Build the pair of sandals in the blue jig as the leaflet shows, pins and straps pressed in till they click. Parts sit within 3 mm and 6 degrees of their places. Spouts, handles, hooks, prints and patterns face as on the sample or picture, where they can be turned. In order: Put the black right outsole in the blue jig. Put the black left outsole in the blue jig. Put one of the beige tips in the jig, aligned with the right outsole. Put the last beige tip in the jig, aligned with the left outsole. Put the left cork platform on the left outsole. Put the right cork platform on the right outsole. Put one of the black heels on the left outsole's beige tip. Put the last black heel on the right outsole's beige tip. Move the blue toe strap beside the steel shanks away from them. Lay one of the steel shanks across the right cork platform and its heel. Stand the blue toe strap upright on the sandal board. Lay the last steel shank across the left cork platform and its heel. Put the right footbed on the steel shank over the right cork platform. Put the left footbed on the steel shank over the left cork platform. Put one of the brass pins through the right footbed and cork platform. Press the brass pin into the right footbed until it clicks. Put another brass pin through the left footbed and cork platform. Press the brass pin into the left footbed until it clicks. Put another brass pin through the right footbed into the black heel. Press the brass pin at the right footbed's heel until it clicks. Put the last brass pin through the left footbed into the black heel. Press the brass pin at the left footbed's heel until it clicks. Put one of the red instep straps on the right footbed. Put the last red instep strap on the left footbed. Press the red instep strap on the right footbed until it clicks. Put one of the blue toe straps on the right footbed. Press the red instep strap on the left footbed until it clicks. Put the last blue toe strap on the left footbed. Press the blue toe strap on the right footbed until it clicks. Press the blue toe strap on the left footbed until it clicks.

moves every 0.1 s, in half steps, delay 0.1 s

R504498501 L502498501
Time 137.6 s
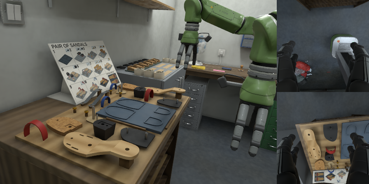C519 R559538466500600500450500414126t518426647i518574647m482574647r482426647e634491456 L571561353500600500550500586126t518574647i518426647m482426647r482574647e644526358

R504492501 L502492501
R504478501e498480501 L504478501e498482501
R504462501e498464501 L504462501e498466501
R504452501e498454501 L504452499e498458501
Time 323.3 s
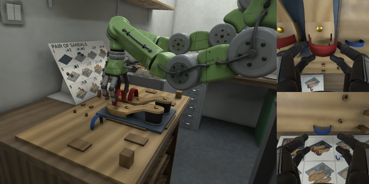C519 R467570502482598508459500409068t518458647i518542647m482542647r482458646e549515464 L482568426499600499455499411061t519538647i518461647m482473645r482527645e536528375

L504502499501498498500t500485498i500521496m500510498r500490498
Lt500479496i500529493m500519495r500481495
Lt500481496m500515495r500485495
Lt500486497i500522495m500503499r500497499
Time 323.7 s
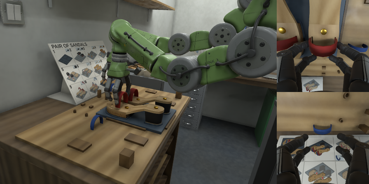C519 R467571502481598508459500409068t518458647i518542647m482542647r482458646e549516464 L483570426500600500457500410060t519537647i518461647m482483643r482517643e537529375

Lt500489498i500518497m500492502r500508502
R503498495 Lt500491499i500515498m500488504r500512504
L501498496t500492499i500512498m500489503r500511503
Lt500493499i500511499m500491502r500508502
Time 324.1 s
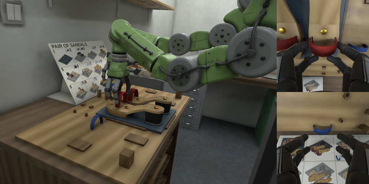C519 R467571501481598509459500409068t518458647i518542647m482542647r482458646e549516464 L483570426500600500457500410061t519538647i518461647m482478644r482522644e537529375

Lt500494499i500510499m500494501r500506501
Li500509499m500495501r500505501
Lt500492499i500512498m500501500r500501500
R502502499 L500500500t500488498i500518497m500507498r500493498
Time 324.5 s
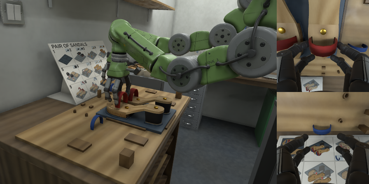C519 R467571501481598509459500409068t518458647i518542647m482542647r482458646e549516464 L483570426500600500457500410062t519539647i518461647m482471646r482529646e537529375

R502506501501500502500 L499504498t500482497i500526495m500516496r500484496
R501516502 L499506498t500480496i500529493m500516495r500483495
R502528499 L499506498501500502500t500483497i500524495m500508498r500492498
R501536498 L499506498t500487498i500519496m500497501r500503501
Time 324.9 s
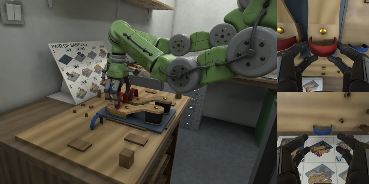C519 R467573502480598509459500409068t518458647i518542647m482542647r482458646e549517464 L483571426500600500457500410060t519538647i518462647m482483643r482517643e537529375

R502538499 L501508498t500490499i500516498m500490504r500510504
R501532498t500506500i500494500m500494500r500506500 L502508499t500492499i500513498m500488503r500511503
R502520499t500511500i500489500m500489500r500511500 L502512499t500493499i500511499m500490502r500510502
R501510498t500508500i500492500m500492500r500508500 L502510499t500493499i500510499m500493501r500507501
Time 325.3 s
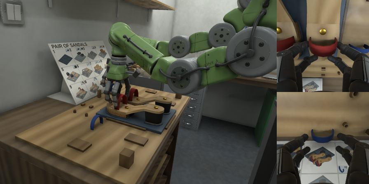C519 R467581502480598509459500409063t518461647i518540647m482540647r482460647e549519464 L482573426499600500457499410061t519538647i518462647m482477645r482523645e537531374

Rt500505499i500493499m500493499r500507499 L501504498t500494499i500509499m500495501r500506501
R503500497t500510498i500485497m500486497r500514497 Lt500490499i500512498m500501500r500499500
Rt500517496i500476494m500478494r500522494 L501504498t500486498i500518497m500508498r500492498
Rm500480494r500520494 Lt500481496i500527494m500516495r500484495
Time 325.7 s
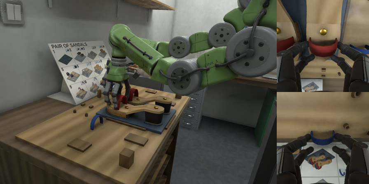C519 R467582502480598509459500409052t518466646i518534646m482530646r482470646e549519464 L483574426499600500457499410061t519539647i518462647m482472646r482529646e537531374

Rt500520495i500474493m500484495r500516495 Lt500480496m500515496r500485496
Ri500474493m500492498r500508498 Lt500484498i500522496m500505499r500495499
Rt500517496i500477494m500500501r500500501 Lt500488498i500518497m500494502r500505502
Rt500513498i500482497m500508504r500492504 Lt500490499i500515498m500489503r500511503
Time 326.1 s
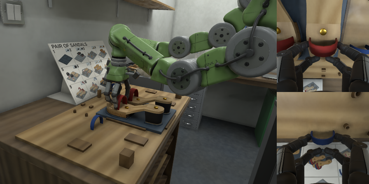C519 R467582502480598509459500409050t518467646i518533646m482508640r482491640e549519464 L482574426499600500457499410060t519538647i518462646m482486642r482514642e537531374

Rt500510499i500486498m500512505r500489505 Lt500492500i500512499m500489503r500511503
Rt500508499i500489499m500512504r500488504 Lt500493500i500510499m500491502r500509502
Rt500506499i500491499m500510502r500490502 L501502498t500496499i500505499m500499500r500501500
Ri500493499m500508501r500492501 Lt500499500i500501500m500505499r500494499
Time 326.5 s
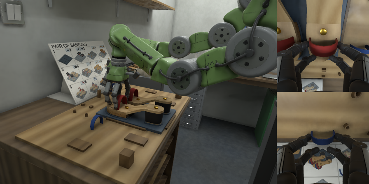C519 R467582502480598509459500409051t518467647i518534647m482520645r482480645e549519464 L483574426499600500457499410061t519539647i518462646m482474646r482526646e537531375

Ri500492499m500504501 L501500498t500500499i500499500r500494498
Rt500510498i500486497m500497499r500503499 Lt500501500i500499500m500503499r500497499
Rt500515496i500479495m500488496r500512497 Lt500502500i500498500m500499499r500501499
Rt500520495i500473493m500482494r500518495 Lt500503500i500498500m500497500r500503500
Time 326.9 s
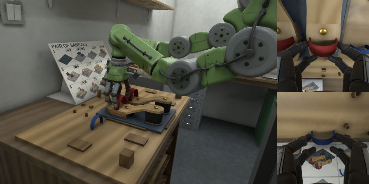C519 R467582502480598509459500409051t518467647i518534647m482523645r482476645e549519464 L482574426499600500457499410065t519540646i518460646m482479644r482521644e537531374

Lt500508500i500492500m500486501r500514501
Rt500517496i500476494m500495499r500505498 Lt500506500i500493500m500481502r500519502
Rt500513497i500481496m500506502r500495502 Lt500503500i500496500m500483502r500518502
Rt500510498i500485497m500511504r500490504 Lt500498500i500501500m500489501
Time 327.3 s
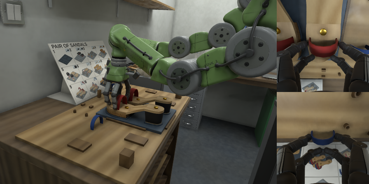C519 R467582502480598509459500409050t518468647i518534646m482509641r482491641e549519464 L483574426499600500457499410078t519547647i518453646m482465646r482535645e537531374

R501494498t500508499i500488498m500512504r500488504 L501494498t500497500i500503500r500506501
R501486498t500507499i500490499m500510503r500489503 L501484498m500497500
R502470499t500506499i500492499m500508502r500491502 L501472498
R502452499r500495501 L504462499m500501500r500499500
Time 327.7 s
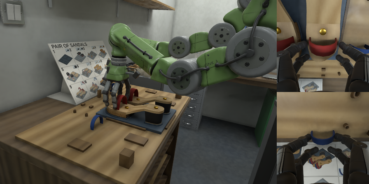C519 R467580502480598508459500409051t518467647i518534647m482522645r482478645e550518464 L482572426499600500457499410073t519544647i518456646m482457646r482543647e537530375

R502452499t500510498i500486497m500498499r500502499 L504462499t500494500i500506500m500507500r500493500
R501468498t500514497i500480496m500490497r500511497 L503470497t500488500i500512500m500512500r500488500
R501484498t500520495i500471492m500481494r500519494 L501482498t500488500i500512500m500512500r500488500
Rm500485495r500515495 Lt500488500i500512500m500512500r500488500
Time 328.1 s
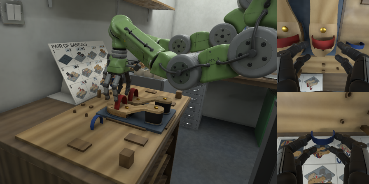C519 R467573502480598509459500409051t518467647i518534647m482522645r482478645e549517464 L483566426499600500457499410063t519539647i518460646m482462646r482538647e536527375

Rt500518496i500476494m500494498r500506498 Lt500496500i500504500m500503500r500497500
Rt500514497i500481496m500505502r500494502 Lt500493498i500509498m500509498r500490498
R504498499t500511498i499485497m500511504r500489504 Lt500497500i500502500m500502500r500497500
Rt500509498i499487498m500512504r500488504 L503500497t500496500i500504500m500504500r500496500
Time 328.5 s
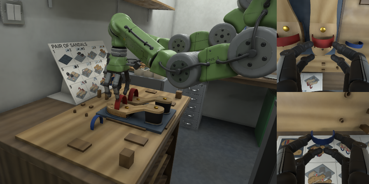C519 R466572502480598509459500409050t518468647i518534647m482511642r482488642e549516464 L483565426499600500457499410040t519528646i518472646m482473646r482527646e536526375

Rt500508499i499489498m500510503r500490503 Lt500499500i500503500m500502500r500497500
Rt500507499i499491499m500507502r500493502 Lt500490497i500516496m500515496r500485496
R501498498t500506499i499491499m500505501r500495501 Lt500499500i500501500m500501500r500499500
Ri499492499m500504501r500496501 Lt500495500i500506499m500506499r500494499
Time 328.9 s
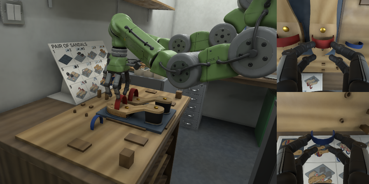C519 R467572502480598509459500409051t518467647i518534647m482523645r482477646e549517464 L483565426499600500457499410025t519521645i518480645m482481644r482518645e536526375

Rt500508499i499488498m500499500r500501500 L501504498t500504502i500494502m500493502r500508502
Rt500512497i499483496m500494498r500507498 L502508499
Rt500514497i499480495m500490497r500511497 L501518498
Rt500513497i499481496m500493498r500507498 L501532498t499503501i500497501
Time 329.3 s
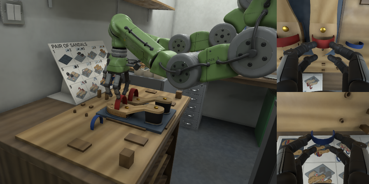C519 R467572502480598509459500409051t518467647i518534647m482521645r482479645e549516464 L483566426499600500457499410031t519523646i518476646m482477646r482523646e536527375

Rt500510498i499485497m500499500r500500499 L503536497
Rt500508499i499487498m500505502r500495502 L505536496i500500501
Rt500507499i499489498m500507502r500493502 Lt500496500i500509498m500508498r500491498
Rt500506499i499491499m500507502r500493502 L503530497
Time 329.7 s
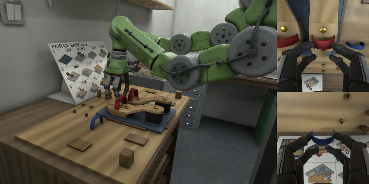C519 R467572501480598509459500409051t518467647i518534647m482518644r482482644e549516464 L483567426498600500457499410035t518524645i518474646m482476646r482525646e536528375

Ri499492499m500505501r500495501 L503520497501500498500
Rt500506499i499492499m500504501r500496501 L503504497r500497499
Ri499491498m500501500r500499500 L503500495
Rt500509498i499486497m500496499r500504499 L503500497
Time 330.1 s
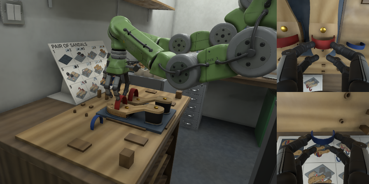C519 R467572502480598509459500409052t518467647i518534647m482525646r482475646e549516464 L482567426500600499457499410033t519524645i518475646m482483644r482516644e536527376

Rt500511498i499484497m500493498r500507498
Rt500512497i499482496m500492497r500508497 L505502496
Ri499483497m500495499r500505499
Rt500509499i499487498m500502501r500498501 Li500506499
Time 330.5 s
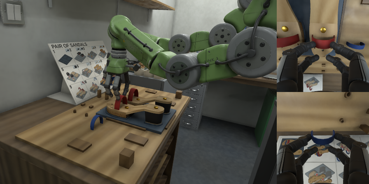C519 R467572502480598509459500409051t518467647i518534647m482519644r482481644e549516464 L483567426500600500457500410032t519523646i518475646m482484644r482516644e536527375

R504498493t500507499i499489498m500505502r500494502 L503502497t500498499i500503499
R506494486t500506499i499490498m500506501r500493501 L503498497t500501500i500499500
R517486464t500506499i499491499m500505501r500495501 L501492498m500499500r500501500
R530476436498502499500t500505499i499492499m500504501r500496501e510512485 L501486496t500502500i500498500m500498500r500502500e498484501
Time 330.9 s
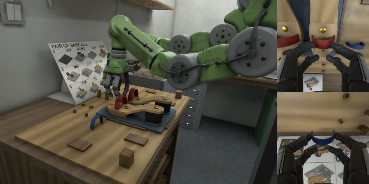C519 R467572500480598509459500409051t518467647i518534647m482522645r482477645e550517463 L483567426500600500457500410033t519524646i518475646m482484644r482516644e536527375

R544474407t500507498i499490498m500501500r500499500 L494472485t500503500i500497500m500496500r500504500
R552474388498500499500t500510498i499485497m500495499r500505499 L481462468t500509500i500491500m500487501r500514501
R557484378497500497500t500512498i499482497m500492498r500508498 L461472442t500514501i500486501m500481502r500520502
R555488377497500497500t500515496i499477494m500488496r500513496 L439496417t500515501i500485501m500479502r500521502
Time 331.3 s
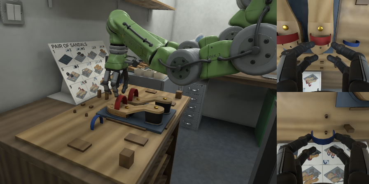C519 R477566480481598507459499409051t518467647i518534647m482523645r482476645e562525451 L480561422500600500457500410044t519530646i518470646m482476645r482523645e535522373

R551498384497500497500t500514497i499479495m500492498r500509498 L431528409i500490500
R546502398496500495500t500511498i499483497m500499500r500501500 L434556415
R535502424t500509498i499486497m500506502r500494502 L453558436t500501500r500504500
R522500454t500507499i498488498m500508502r500491502 L473542464r500502500
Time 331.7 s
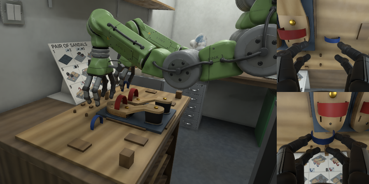C519 R487566457483598506458498409050t518468647i518534647m482515643r482485643e571529442 L466568404501600500457501410068t519542647i518458646m482459646r482541646e530527367

R513498480498500499500t500507499i498490498m500508502r500492502 L490518486m500499500
Rt500506499i498491498m500506501r500494501 L501506496
R504500499i498492499m500505501r500495501
Ri498492499
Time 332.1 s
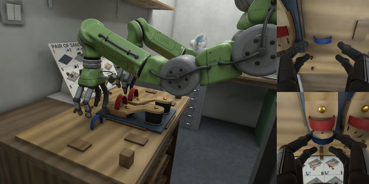C519 R489566453484599505458498409051t518467647i518534647m482523645r482477645e572529442 L463572401500600500457500410069t519542647i518458646m482459646r482542646e530528366

Rt500510498i498486497m500496499r500504499
Rt500513497i498480495m500490497r500510497
Rt500517496i498475494m500485496r500515496 L500500500
R502504499t500516496i498478494m500490497r500510497 L500504500
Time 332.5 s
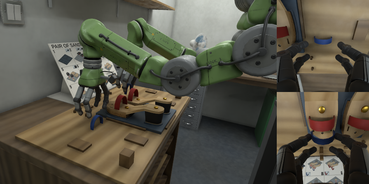C519 R489566453484599505458498409051t518467647i518534647m482522645r482478645e572529442 L464572401500600500457500410069t519542647i518458646m482458646r482542646e530528366

R502512499t500513497i498482496m500499500r500501500 L500510500
R501520502t500510498i498485497m500506502r500494502 L502522499
R501522502t500508499i498488498m500509503r500491503 L502532499
R500520500t500507498i498490498m500509502r500491502 L502538499
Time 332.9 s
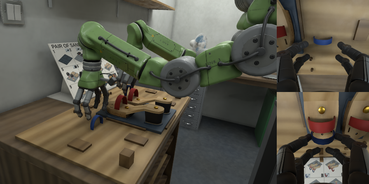C519 R489569453484599505458498409050t518467647i518534647m482516644r482483644e572530442 L463576401500600500457500410069t519542647i518458646m482458646r482542646e531530366

R500512500t500506499i498491499m500507502r500493502 L502534499t500497500i500504500m500503500r500497500
R502510499i498492499m500505501r500495501 L502526499t500491500i500509500m500509500r500491500
R502510501499502502500t500508499i498489498m500501500r500499500 L502514499t500488500i500512500m500512500r500488500
R502512499t500511498i498483497m500494499r500506499 Lt500496500i500505500m500505500r500495500
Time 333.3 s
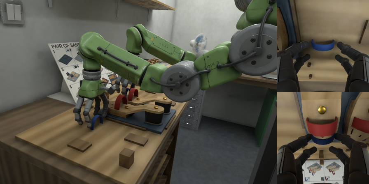C519 R489572453484599505458498409051t518467647i518534647m482524646r482475646e573531442 L463583401500600500457500410059t519537647i518463646m482463646r482537647e531532365

R504514499500500500500t500515497i498478495m500488497r500512497 Lt500492498i500513498m500513498r500487498
R502514499t500516496i498476494m500488496r500512496 Lt500486496i500522495m500519495r500481495
R502514501t501514497i498479495m500494498r500506498 Lt500483496i500524494m500522494r500478494
Rt501511498i498483497m500503501r500497501 Lt500481496i500527493m500518495r500482495
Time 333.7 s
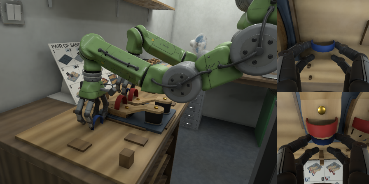C519 R489572453483598505458497409050t518467647i518534647m482514643r482486643e573531442 L464583401500600500457500410051t519533646i518467646m482479644r482521644e531532365

Rt500509499i498486498m500508503r500492503 L500500500t500480495i500528492
Rt500508499i498488498m500509502r500491502 Lt500482496i500525494m500502500r500498500
Rt500507500i498490499m500508502r500493502 Lt500487497i500519496m500494503r500506503
Rt500506499i498491499m500506501r500494501 Lt500489498i500515497m500489504r500511504
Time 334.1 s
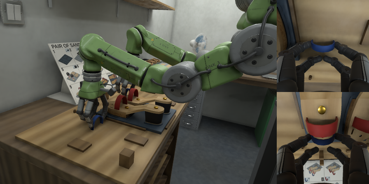C519 R489572453483598505458497409051t518467647i518534646m482520645r482479645e573531442 L463583401500600500457500410050t519533646i518467646m482491641r482509641e531532365

Rt500508499i498488499m500501500r500499500 Lt500492499i500512498m500488504r500512504
Rt500512498i498482497m500494498r500506498 Lt500493499i500510499m500490503r500510503
Rt500517497i498476495m500487496r500513496 Lt500494499i500508499m500491502r500509502
R504504499t500520495i498471492m500484494r500516494 L500494500t500493499i500510499m500496501r500504501
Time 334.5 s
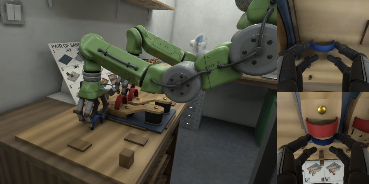C519 R489573454483598504458497409051t518467647i518535646m482521645r482479645e573531442 L463583401500600500457500410052t519533647i518466647m482479645r482521645e531532365

R504492499499500498500t500518496i498473494m500490497r500510497 L500486500t500489498i500515497m500504499r500496499
R503476497501500496500t500514497i498479496m500501501r500499501 L502470501t500484497i500522495m500512496r500488496
R503460497501500496500t500511498i498483497m500509504r500491504 L504454501t500481495i500528492m500517494r500483494
R505464496t500509499i498486498m500511504r500489504 L504454499t500483495i500525493m500510496r500490496
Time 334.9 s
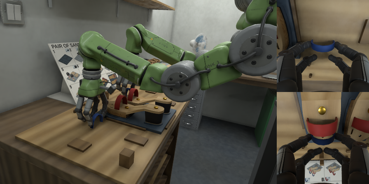C519 R489569453485599505458498409051t518468647i518534647m482511642r482489642e571529442 L463579401500600500457500409051t519532647i518466647m482483644r482517644e531530366

Rt500508499i498488498m500510503r500490503 L504468499t500488497i500520495m500499500r500501500
Rt500507499i498490499m500508502r500492502 L502484499t500491498i500516497m500491503r500509503
Rt500506499i498491499m500506501r500494501 L502494499t500493499i500513498m500488504r500512504
Ri498491499m500504501r500495501 Lt500494499i500510498m500490503r500510503
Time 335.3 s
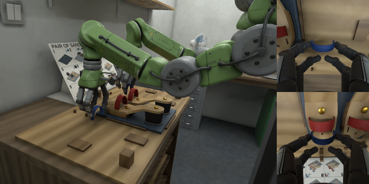C519 R489566453486599505458498409052t518467647i518535647m482523646r482477646e571528442 L464573401500600500457500410051t519533647i518466647m482485643r482516643e530528366

Rt500505499i498492499m500503500 Lt500494499i500509499m500492502r500508502
Rt500508499i498488498m500499500r500501500 Lt500492499i500511498m500498501r500502501
R504502499t500511498i498483497m500494498r500507498 L502498499t500488498i500517497m500505499r500495499
R502508501t500513497i498480496m500490497r500510497 Lt500483496i500525494m500514496r500486496
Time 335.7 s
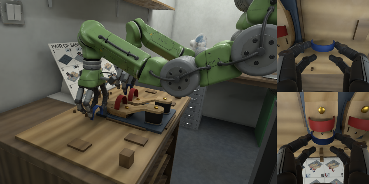C519 R489566453486599505458498409052t518467647i518535647m482525646r482475646e571528442 L463573401500600500457500410052t519533647i518466647m482477645r482524645e530528366

R501516502i498481496m500492498 Lt500482495i500527492m500515495r500485495
R501520502t500510498i498485497m500499500r500501500 Lt500485497i500522495m500506498r500494498
R502520501t500508498i498487497m500504501r500496501 Lt500489497i500517496m500496501r500504501
R501516502501500502500t500507499i498489498m500507502r500493502 Lt500491498i500514497m500490503r500510503
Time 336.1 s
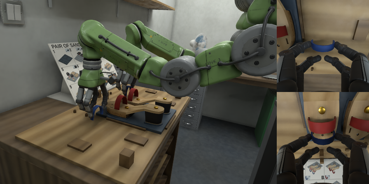C519 R489570453486599505458498409051t518468647i518534647m482518644r482482644e571530442 L463573401500600500457500410050t519533647i518466647m482489642r482511642e530528366

R502512501t500506499i498490499m500506502r500493502 Lt500493499i500511498m500489503r500511503
R502510499i498491499m500505501 Lt500494499i500509498m500491502r500509502
R504510499t500506499i498492499m500504501r500496501 Li500508499m500493502r500507502
R502512499t500507499i498490498m500501500r500499500 Lt500492499i500512498m500499501r500501501
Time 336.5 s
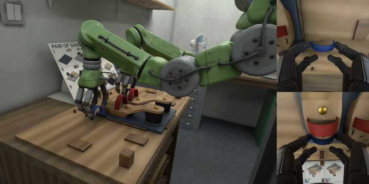C519 R489573454486599505458498409052t518467647i518535647m482524646r482476646e572531442 L463573401500600500457500410052t519533647i518466647m482479645r482521645e530528366

Rt500509498i498486497m500496499r500504499 Lt500487497i500518496m500506498r500494498
R502504499t500512498i498483497m500492498r500508498 Lt500482496i500526493m500515495r500485495
R504502499t500513497i498481496m500491497r500509497 Lt500482495m500514495r500486495
Ri498483496m500495498r500505498 Lt500485496i500523494m500506498r500494498
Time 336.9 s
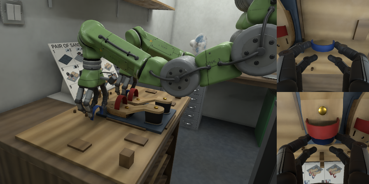C519 R489574454486599505458498409051t518467647i518534647m482521645r482479645e572532442 L463573401500600500457500410050t519533647i518466647m482485643r482515643e530528366

Rt500509498i498486498m500501500r500499500 Lt500489498i500517496m500495502r500505502
Rt500504499i499493499m500502501r500498501 Lt500492499i500513498m500489504r500511504
R504500499t500499500i500500501 Lt500494499i500511498m500488504r500512504
R504498499t500499500i500501500m500502500r500498500 Lt500494499i500509498m500491502r500509502
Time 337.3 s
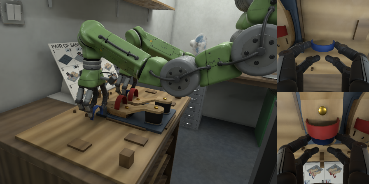C519 R489574454486599505458498409052t518467647i518534647m482519644r482481644e572532442 L463573401500600500457500410051t519533647i518466647m482482644r482518644e530528366

Rt500499500i500502500m500502500r500498500 Lt500495499i500508499m500493501r500507501
Rt500498500i500502499m500503500r500497500 Lt500493499i500510498m500498500r500502500
Rt500497500i500503500m500504501r500496501 Lt500489498i500516497m500505499r500495499
Rt500493500i500507500m500515502r500486502 Lt500483496i500524494m500514496r500486496
